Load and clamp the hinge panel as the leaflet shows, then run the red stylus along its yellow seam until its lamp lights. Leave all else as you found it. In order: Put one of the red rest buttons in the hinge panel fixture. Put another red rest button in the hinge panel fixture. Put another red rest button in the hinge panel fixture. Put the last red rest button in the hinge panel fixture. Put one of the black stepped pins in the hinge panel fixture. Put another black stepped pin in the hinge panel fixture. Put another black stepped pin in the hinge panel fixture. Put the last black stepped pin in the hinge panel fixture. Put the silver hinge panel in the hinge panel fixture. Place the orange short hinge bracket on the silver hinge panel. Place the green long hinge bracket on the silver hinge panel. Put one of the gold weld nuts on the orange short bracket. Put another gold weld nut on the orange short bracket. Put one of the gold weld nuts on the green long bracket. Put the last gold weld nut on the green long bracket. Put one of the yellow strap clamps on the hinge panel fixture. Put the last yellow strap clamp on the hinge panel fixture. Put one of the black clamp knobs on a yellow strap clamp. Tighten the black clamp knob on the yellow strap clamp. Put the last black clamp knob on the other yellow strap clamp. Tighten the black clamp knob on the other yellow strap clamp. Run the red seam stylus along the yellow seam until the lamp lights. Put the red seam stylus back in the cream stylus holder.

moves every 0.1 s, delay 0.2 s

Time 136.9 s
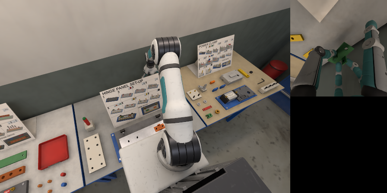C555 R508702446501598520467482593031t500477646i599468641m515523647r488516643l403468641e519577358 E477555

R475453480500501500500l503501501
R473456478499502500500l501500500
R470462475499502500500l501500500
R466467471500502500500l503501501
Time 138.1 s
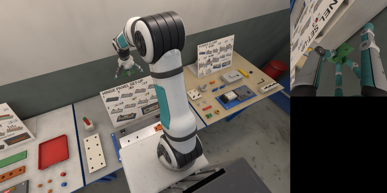C555 R468657412503598520475482595031t500477646i595469643m515523646r488516643l410471645e508543324 E477555

R468487458500502500500
R468490456499502500500
R469493455499502500500
R470496454500503500500
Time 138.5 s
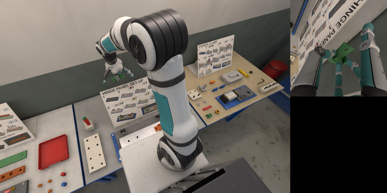C555 R453650394504598520478482596031t500477646i595469643m515523646r488516643l410471645e506538313 E477555

R471498454500503501500
R473501453499502501500t500506498m497490496l501500501
R475507453499502501500
R476513453500502500500
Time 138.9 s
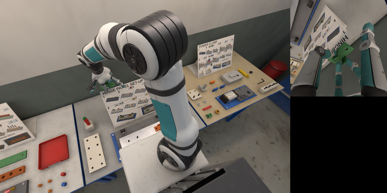C555 R440649375505598519482482597031t500477646i595469643m515523646r488516643l410471645e504536305 E477555

R477518454500502500500
R478521454499502501500
R480522454499502501500
R482522454500502500500
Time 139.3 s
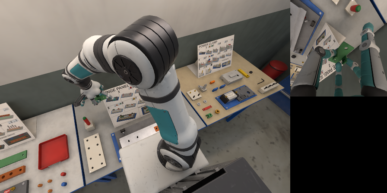C555 R429656355505598519485482597031t500477646i595469643m516522646r488516643l411471645e499536300 E477555

R483522454500502500500
R484521456t500507497m495491496r501499500
R488516465499501501500
R493510476
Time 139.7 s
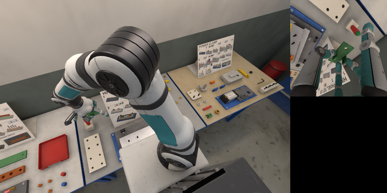C555 R421666335506598519488481598031t500477646i595469643m516522646r489516643l411471645e492538296 E477555

R498504488
hold
hold
hold
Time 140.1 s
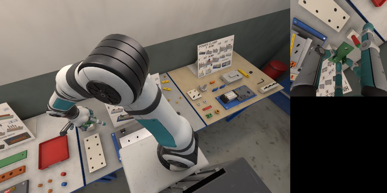C555 R418670327506598519489482598030t500477646i595469643m516522646r489515643l411471645e488540293 E477555

hold
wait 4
B498498500
B494491500
B487482500
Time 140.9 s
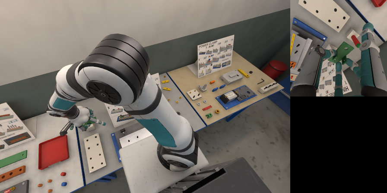C555 R418670327506598518488482598030t500477646i595469643m516522646r489515643l411471645e488540293 E477555

B480473500
B474464500
B470458500
B467454500
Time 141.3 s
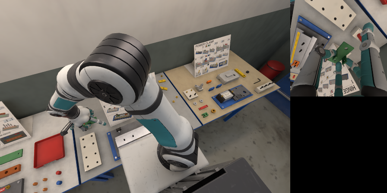C555 R419670326506598518489482598030t500477646i595469643m516522646r489515643l411471645e487540293 E477555

B465451500
B465450500
R501499500 B466452500
B468456501
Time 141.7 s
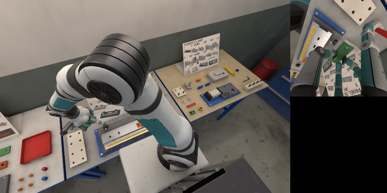C555 R418670327506598518489482598030t500477646i595469643m516522646r489515643l411471645e485540294 E477555

B472461501
B477468500
B483477500
B490486500
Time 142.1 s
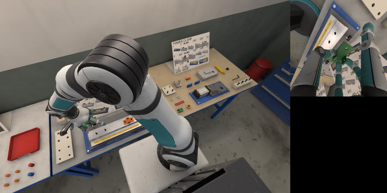C555 R417670327506598519488482598030t500477646i595469643m516522646r489515643l411471645e484540294 E477555

hold
hold
hold
hold
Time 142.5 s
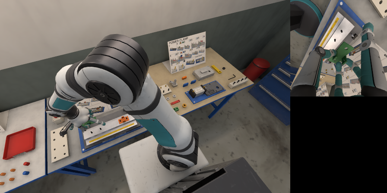C555 R417670327506598519488482598030t500477646i595469643m516522646r489515643l411471645e486540294 E477555

hold
hold
hold
hold
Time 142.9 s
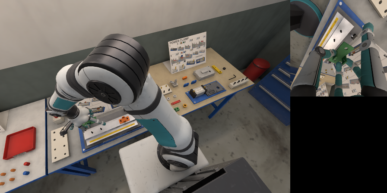C555 R418670327506598518489482598030t500477646i595469643m516522646r489515643l411471645e487540293 E477555

hold
R502504500e499506500
R502512500e499514500
R502520499e499521500
R501524499e497524500
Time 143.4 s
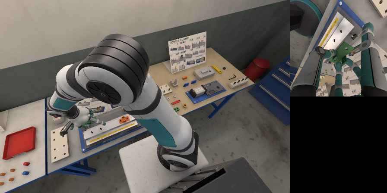C555 R418670327506598518489482598030t500477646i595469643m516522646r489515643l411471645e487539294 E477555

R501525499e497524501
R501522500e498523500
R502520500e499522500
R502519500e500521500
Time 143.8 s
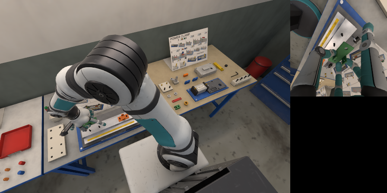C555 R418672327506598518489482598030t500477646i595469643m516522646r489515643l411471645e487540294 E477555

R501519499e500521500
R501518499e500521500
R501515500e502520499
R501508500e503514499
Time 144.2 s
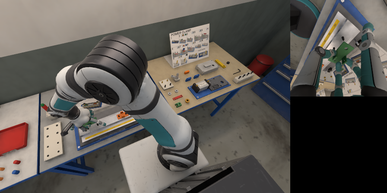C555 R418672327506598518488482598030t500477646i595469643m516522646r489515643l411471645e486540294 E477555

hold
hold
hold
hold
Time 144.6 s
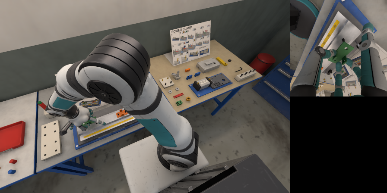C555 R418669327506598518489482598030t500477646i595469643m516522646r489515643l411471645e488540293 E477555

hold
R502499499
R503500498
R503504498
R502508499m494491496
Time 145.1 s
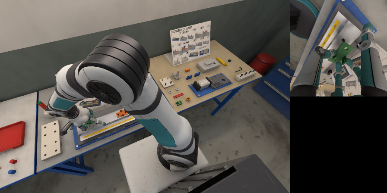C555 R418670327506598518489482598030t500477646i595469643m516522646r489515643l411471645e488540293 E477555

R502507499
hold
hold
R501498500
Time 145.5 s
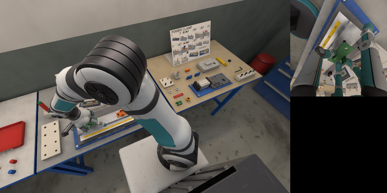C555 R419673326506598518489482598030t500477646i595469643m514522646r489515643l411471645e486541294 E477555

R501499500
R500502499500500498500m497490496
R499505499500500495500
R499507499
R500507499
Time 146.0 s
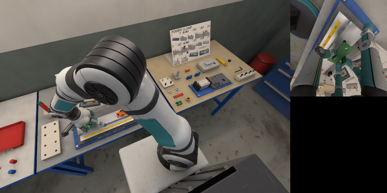C555 R418673326507598518488482598029t500477646i595469643m514522646r489515643l411471645e485541294 E477555

R502508499
R502510500
R501510500
R501508500
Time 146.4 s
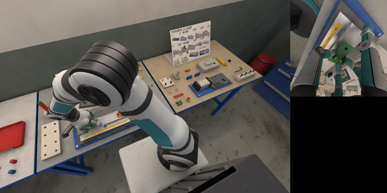C555 R418677326510598518488483598030t500476647i595469643m515522646r489515643l411471645e482544294 E477555

hold
hold
hold
Rt500506497i504499498m497493497
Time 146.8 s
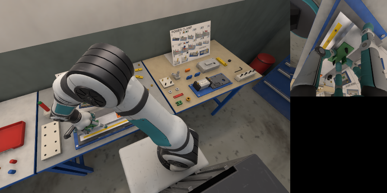C555 R418681326510598518488483598030t500476647i595469643m515522646r489515643l411471645e480545295 E477555

Rt500502499i501500499m499498499
Rt500499500i499500500m500501500
Rr499501500
Rt500499500i497501502m501500500
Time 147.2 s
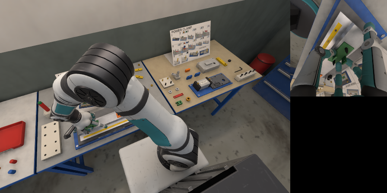C555 R418681326510598518488483598030t500476647i596469643m515522647r489515643l411471645e480545295 E477555

Rt500499500i499500501m501500500r499502500
Rt500496500i501500500m502502500r497504501l496499498
Rt500492500i509497494m504505500r494508502l489497494
Ri513496491r494508502l487496492
Rt500496500i509497493m502502500r495507502l487496492
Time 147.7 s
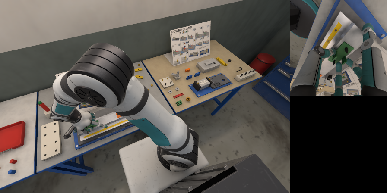C555 R418680326510598518488483598035t500473647i594469644m516524647r488517644l410471645e480545295 E477555

Ri511496491l488496491
Rl490497492
R501497499l495499496
R501491499i504499496l494498494
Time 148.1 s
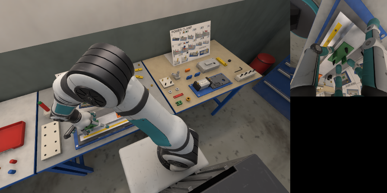C555 R418680326510598518488483598049t500467647i604466637m520527647r482525646l394465635e480545295 E477555

R501484500i503499497l496499496
R502480500495500503500
R502480501490500506500i504499496
R503489501487500507500
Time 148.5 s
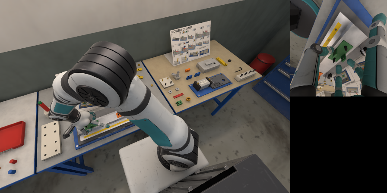C555 R418677326510598518488483598050t500467647i610464632m520527647r481526646l388464630e482544295 E477555

R502499501488500507500
R501502501493500504500
hold
hold
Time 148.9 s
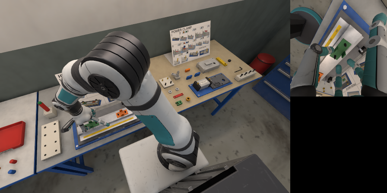C555 R418673326501600502489498599050t500467647i610464631m520527647r481526646l387464629e487541297 E477555

R501499499i502499498r499501501
Rt500492502i499500501m505506502r494507503l504501503
Rt500474505i490503507m515521505r484522505l512504509
Rt500460503i481506512m526536502r474536502l521506514
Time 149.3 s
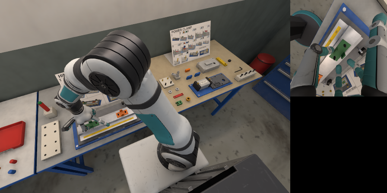C555 R418673326500600500489500599051t500466647i610464632m520527647r481527647l388464629e488541298 E477555

Rt500455498i479507513m528538498r472538498l522507514
Rt500470496i485505508m520527495r481527495l516505509
Rt500482496
hold
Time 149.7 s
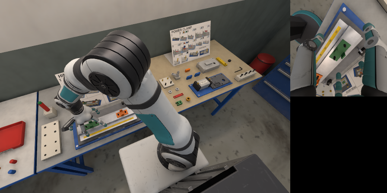C555 R418673326500600500489500599144t500420650i591470644m547565650r453565650l408470644e487541298 E477555

Rt500496498
R502499500t500503499i498501500m499499499r500499499l503501500
R506497502500499501500t500507500i495502500m497496500r503496500l506502501
R510495505t500509500i492503500m495493500r504494500l508503500
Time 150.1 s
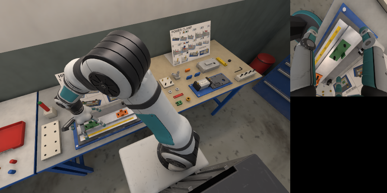C555 R418673326500600500489500599158t500409647i586472647m553573647r448573647l414472646e488541298 E477555

R516494509501499501500t500510500i491503500m494492500r505492500l509503500
R521494512502498502500t500509500i490503500m494492500r506492500l510503500
R526493516502497502500t500507500i490503500m494492500r506491500l510503500
R531494520502496502500t500506500i490503500m494492500r506491500l510503500
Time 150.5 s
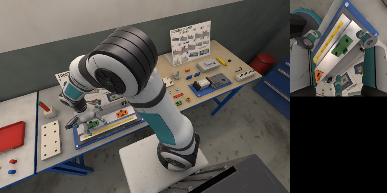C555 R423672329499600501487499599143t500421647i576475647m547564647r453564647l425476647e491539298 E477555

R532495522503496502500t500505500i489503500m494491500r507491500l511503500
R531495523503496502500t500506500i489503500m494491500r507491500l511504500
R530495523503496502500t500507500i489504500m494491500r507491500l511504500
R530496523503497502500t500508500i490504500m493491500r507491500l511504500
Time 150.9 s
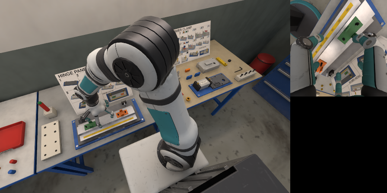C555 R435669338495600504481495598120t500429647i563479647m539554647r461554647l437479647e499536298 E477555

R530496524504497502500t500508500i489504500m493491500r507491500l511503500
R529496525504496502500t500509500i489503500m493491500r507491500l511503500
R528496525503496502500t500509500i489503500m493491500r507490500l511503500
R527495526503496502500t500509500i489504500m493491500r507490500l511504500
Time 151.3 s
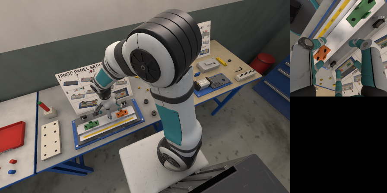C555 R447668349491599509476490597096t500439647i551484647m532543647r469543647l450484647e507533298 E477555

R526496526503497502500t500509500i489504500m493490500r507490500l511504500
R526496527504497502500t500510500i489504500m493490500r507490500l511504500
R525495528504496502500t500511500i489504500m493490500r507491500l511504500
R524495529504496502500t500511500i488504500m493491500r507491500l512504500
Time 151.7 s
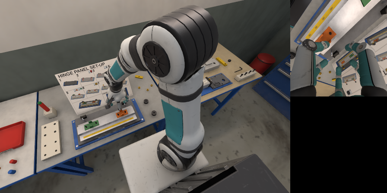C555 R457667360487598512472485595070t500450647i538488647m523532647r477531647l463488647e513532299 E477555

R523496530504496502500t500511499i488504499m493491499r507490499l512504499
R522496530504496502500t500511499i488504499m493490499r507490499l512504499
R522496530504496501500t500511500i489503500m493490500r507490500l511503500
R521496531504496501500t500511500i495501500m497495500r503496500l505501500
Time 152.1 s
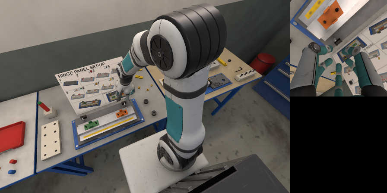C555 R467665373483597516466479592042t500464647i524492647m515521647r486520647l477493647e516532302 E477555

R520496532504496502500t500511501i495501500m497496500r503496500l504501500
R519496532504497502500t500511500m498497499
R517495533504497502500t500501499i496502498m497496498r503496498l504502498
R516496533504496502500t500504497i491503496m494492496r505493496l509503496
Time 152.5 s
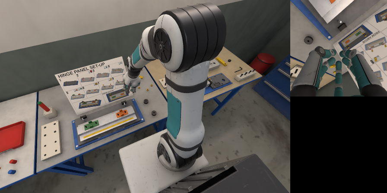C555 R475664387479596520461473588021t500478647i516494647m510514647r490514647l484495647e518533306 E477555

R515497533504496502500t500503500i499500500m499500500r499500500l501500500
R514499534504496501500t500503500i499500500m499499500r501499500l501500500
R513500534504496501500t500504498i496502497m497496497r503496497l504502497
R512502534505497502500t500500501i502500501m501501501r499502501l498500501
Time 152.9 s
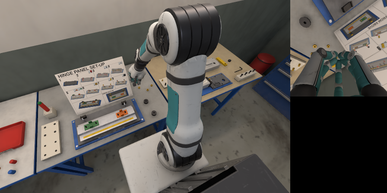C555 R481662401475594524457467584012t500483646i511496645m507510646r492510646l488496645e519535313 E477555

R511506534505497502500t500499501i501500501m501501501r499501501l499500501
R510510533504496502500t500502500i497501499m498497499r502497499l503501499
R509512533504496501500t500501501i502500501m501501501r499501501l498500501
R507512533504497501500t500501501
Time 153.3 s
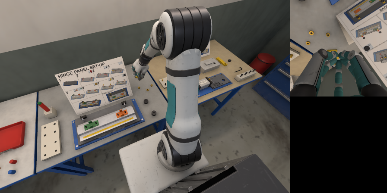C555 R486664417472592528454462580013t500484646i512496646m508511646r492511646l488496646e520539322 E477555

R506511534504497502500
R505511534505497502500
R505511534505497501500
R504511534504497501500
